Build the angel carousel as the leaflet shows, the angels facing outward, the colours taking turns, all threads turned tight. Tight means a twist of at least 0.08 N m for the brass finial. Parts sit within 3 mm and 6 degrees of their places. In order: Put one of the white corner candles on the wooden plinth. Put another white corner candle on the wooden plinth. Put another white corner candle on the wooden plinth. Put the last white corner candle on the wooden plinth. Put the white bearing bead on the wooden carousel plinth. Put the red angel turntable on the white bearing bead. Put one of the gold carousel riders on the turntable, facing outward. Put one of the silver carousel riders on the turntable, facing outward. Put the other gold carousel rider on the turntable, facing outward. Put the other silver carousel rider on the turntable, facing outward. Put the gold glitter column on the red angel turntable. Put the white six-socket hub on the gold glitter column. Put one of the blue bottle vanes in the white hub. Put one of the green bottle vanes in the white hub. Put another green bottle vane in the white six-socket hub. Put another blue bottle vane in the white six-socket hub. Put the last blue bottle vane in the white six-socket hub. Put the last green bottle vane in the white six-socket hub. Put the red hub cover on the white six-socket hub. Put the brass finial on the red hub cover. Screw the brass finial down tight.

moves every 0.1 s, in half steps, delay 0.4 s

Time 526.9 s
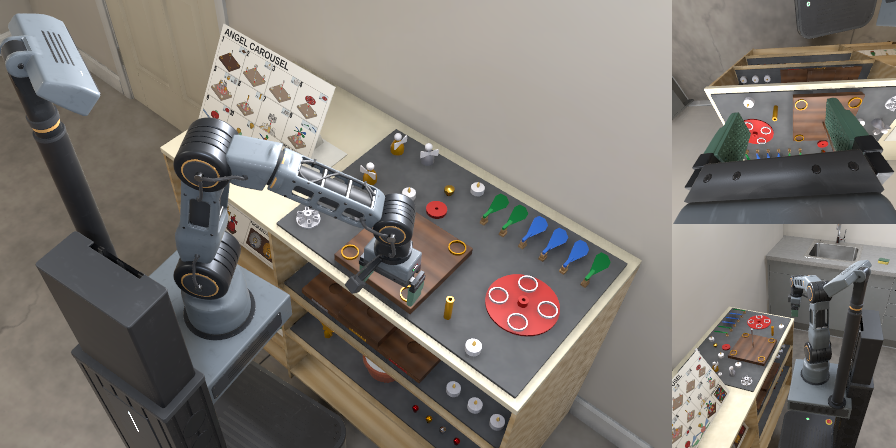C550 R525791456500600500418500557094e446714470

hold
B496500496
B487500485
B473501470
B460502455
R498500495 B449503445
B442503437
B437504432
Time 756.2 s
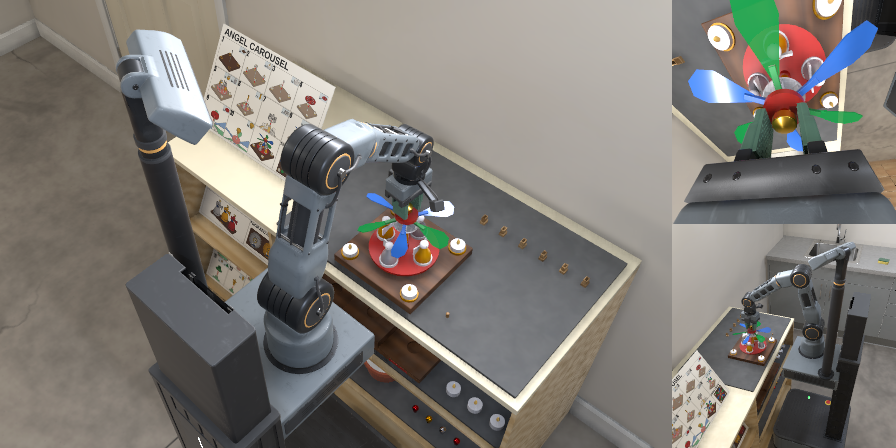C550 R538811524501600500435500424033e492716468

R500500500500384500489
R500500500500426500500
hold
R500500500502496501500
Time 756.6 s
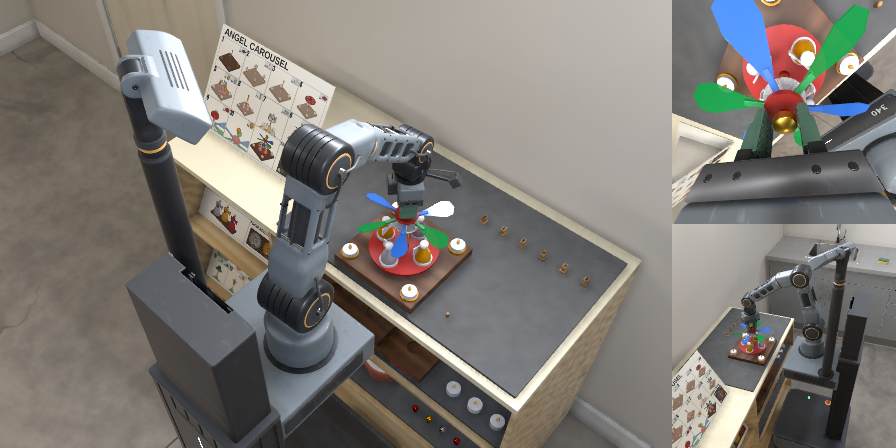C550 R538811524500600500518500402033e492716468

hold
R500500500500500500494
hold
hold
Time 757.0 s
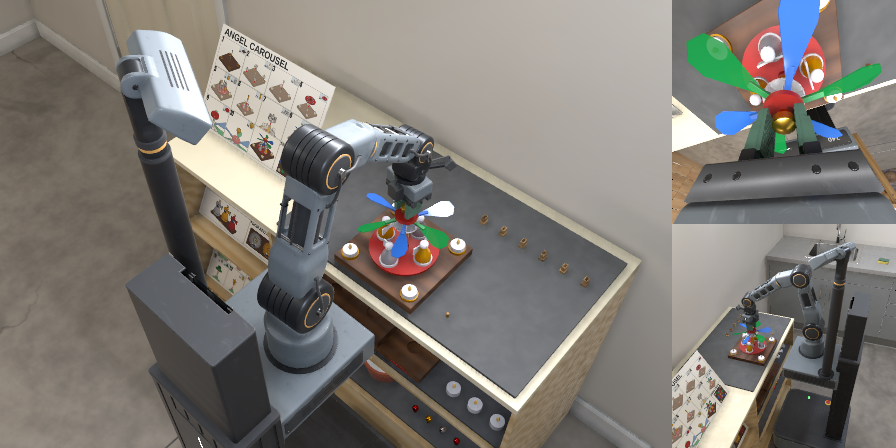C550 R538811524500600500558500419027e492716468

R500500500500546500500
R500500500500592500500
R500500500500614500500
R499500502500614500500
R499500502500614500500
R499500502501614498500
R499500502501614498500
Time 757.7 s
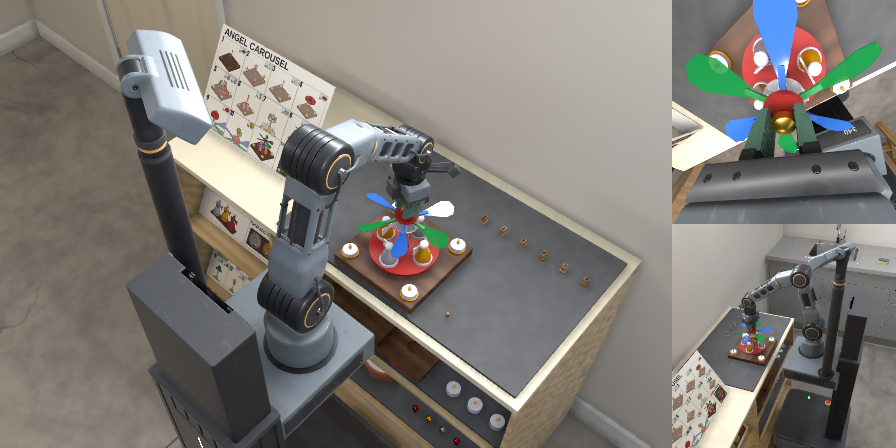C550 R538811524500600500531500405027e492716468

R499500502500614500500
R499500502500614500500
R499500502501614498500
R501500503501614498500
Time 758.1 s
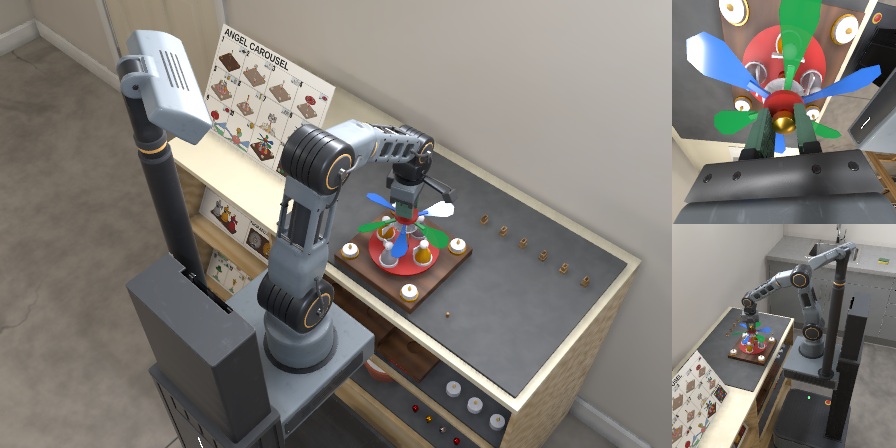C550 R538811524500600500451500413027e492716468

R501500503501614498500
R501500503501614498500
R501500503501614498500
R501500503501614498500
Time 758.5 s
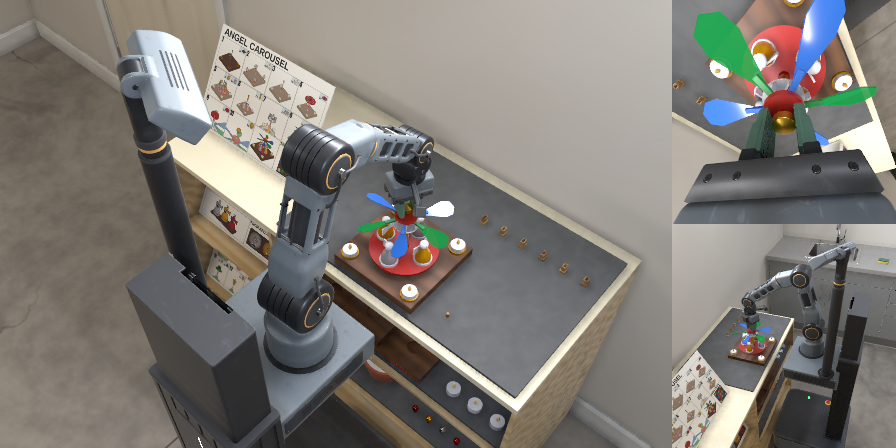C550 R538811524500600500403500476027e492716468

R501500503501616498500
R501500503499616497500
R501500503499614497500
R502500501499614497500
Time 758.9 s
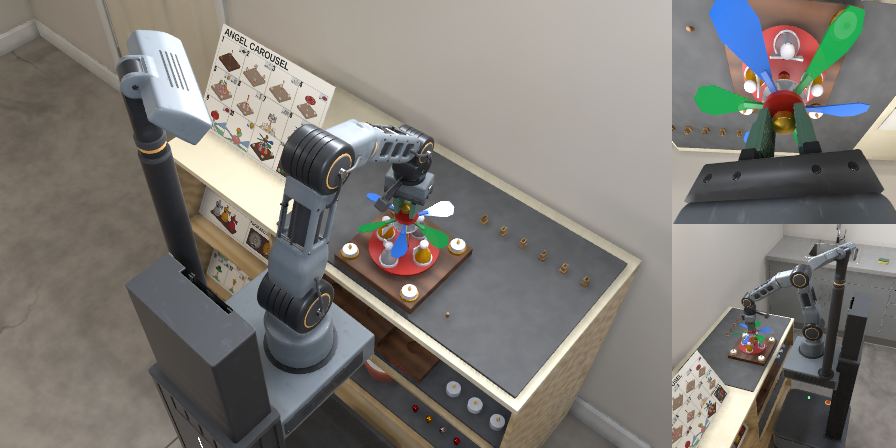C550 R537811524500600500417500555027e492716468

R502500501501614498500
R502500501500614500500
R502500501500614500500
R502500501500614500500
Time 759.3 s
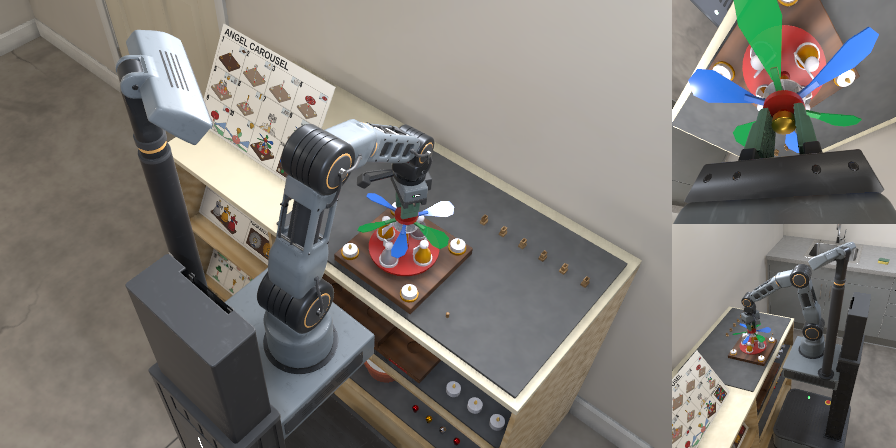C550 R537811524499600500484500599027e492716468

R502500501500614500500
R502500501499614497500
R502500501498610499500
R500500500500486500500
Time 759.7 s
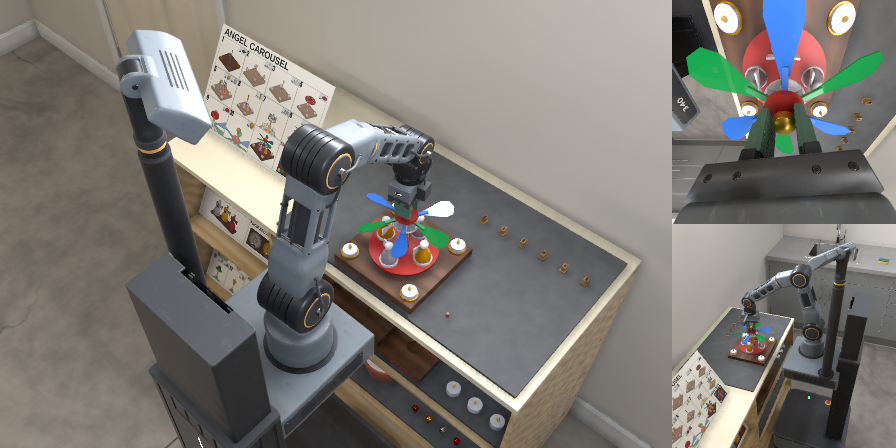C550 R537811524499600500561500579027e492716468

hold
hold
hold
hold
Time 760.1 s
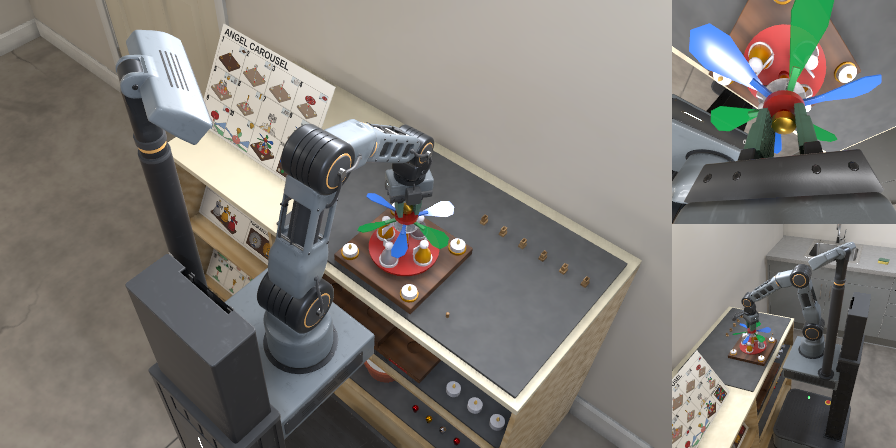C550 R538811524500600500599500511027e492716468

R500500500500516500500
R500500500500530500500
R500500500500538500500
R500500500500536500500
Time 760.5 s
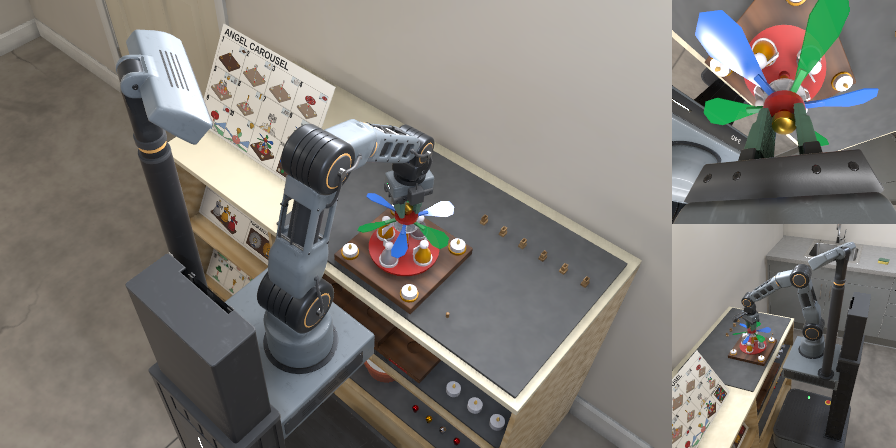C550 R538811524500600500594500535027e492716468

R500500500500524500500
hold
hold
R500500500500502500513
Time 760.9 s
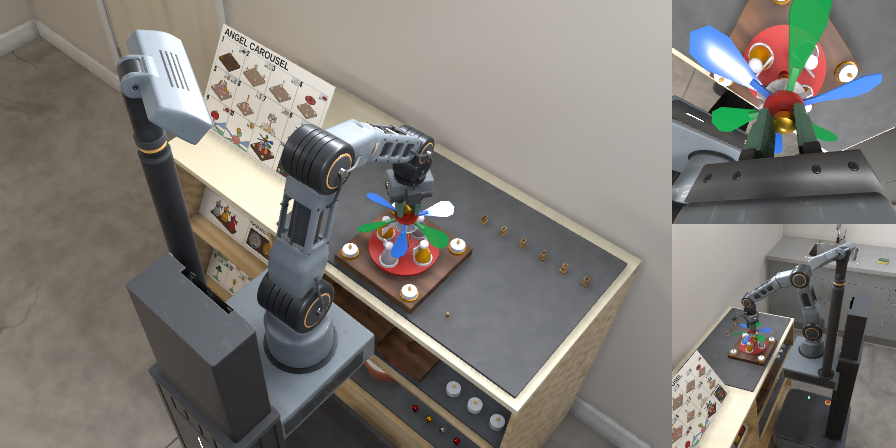C550 R538811524499600500599501515027e492716468

hold
hold
hold
hold
hold
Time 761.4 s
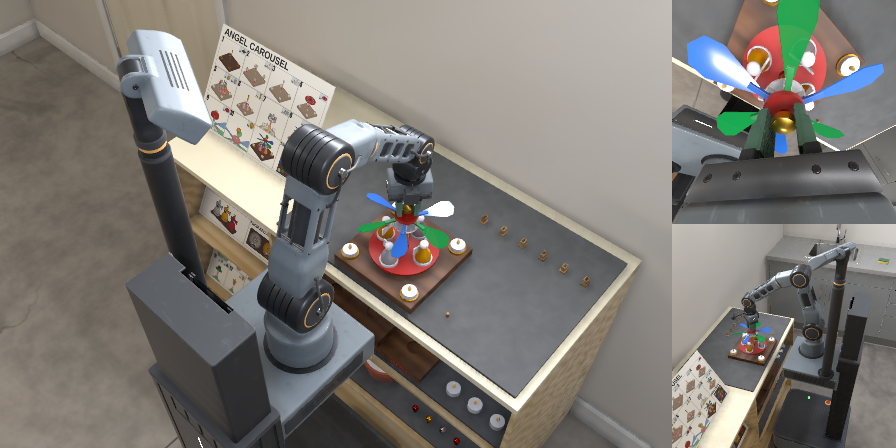C550 R538811524499600500600501508027e492716468

hold
hold
R501480498
R499460497500500500521
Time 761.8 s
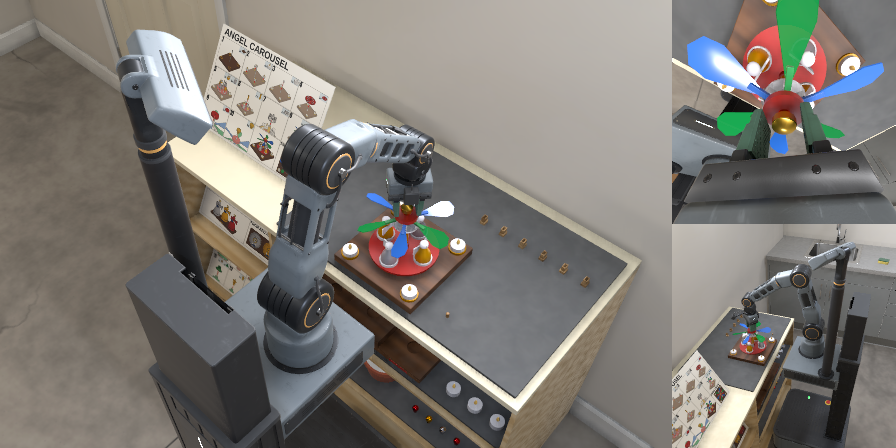C550 R538811524499600500600501508040e492716468

R486442485
R473436469
R460432452
R454434443
R462446452
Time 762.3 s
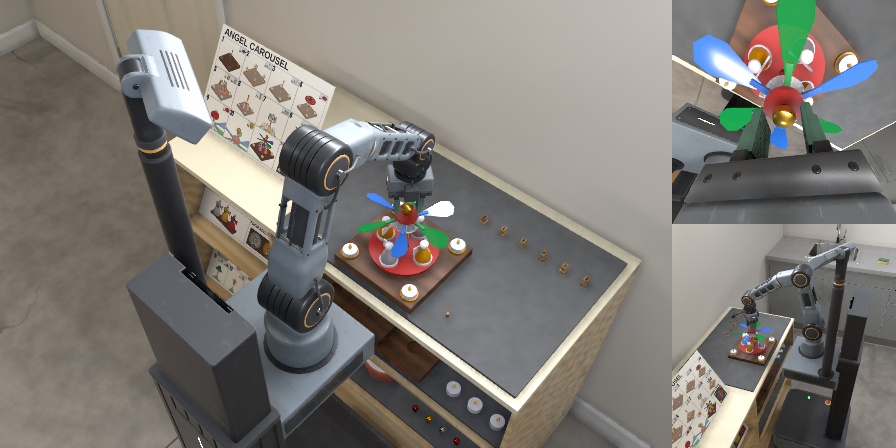C550 R537807524499600500600501508040e491716467

R474464467
R487484483
hold
hold
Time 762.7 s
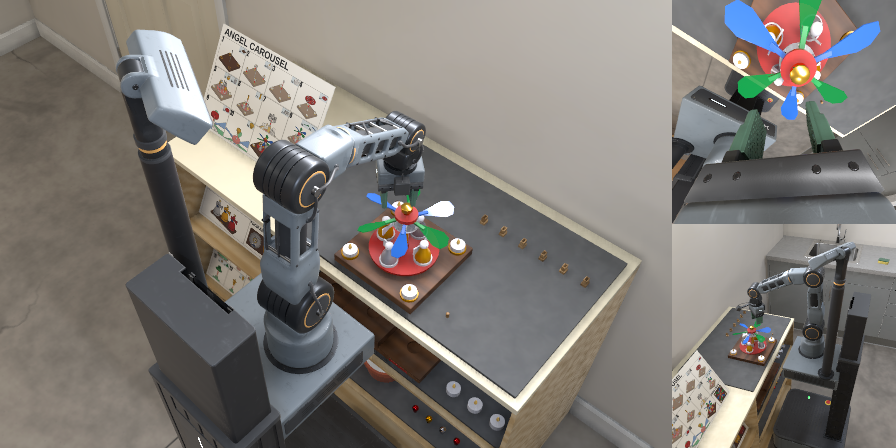C550 R530794515500600501600500508056e480713454

hold
hold
hold
hold
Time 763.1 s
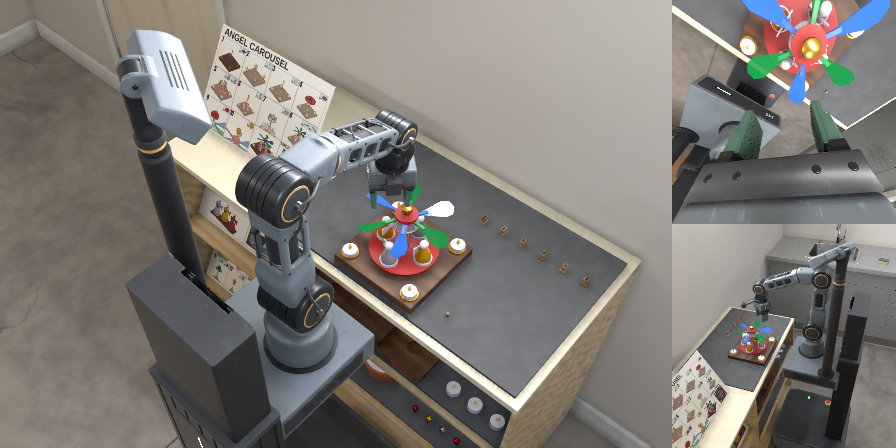C550 R526789510500600500600500508061e475714448

hold
hold
hold
hold
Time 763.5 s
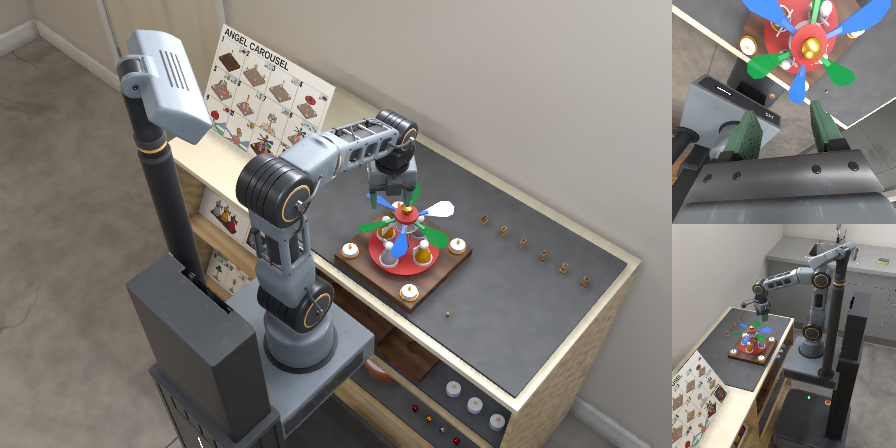C550 R527789510499600500600501508061e475714448

hold
hold
hold
hold
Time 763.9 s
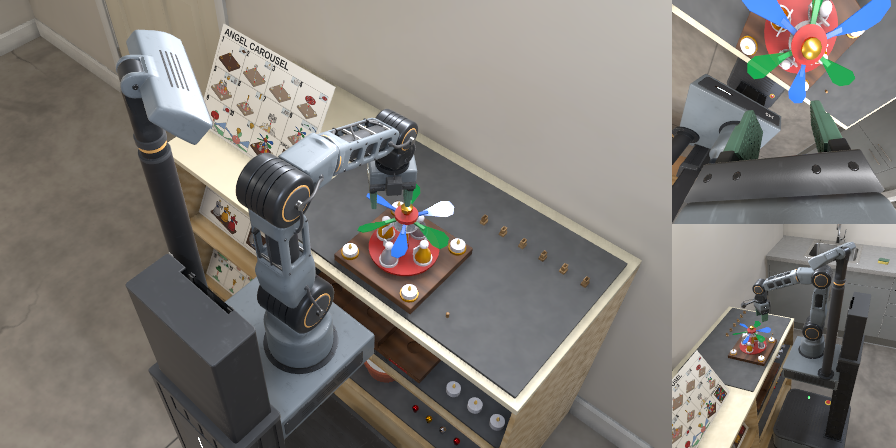C550 R527789510499600500600501508061e475714448

done
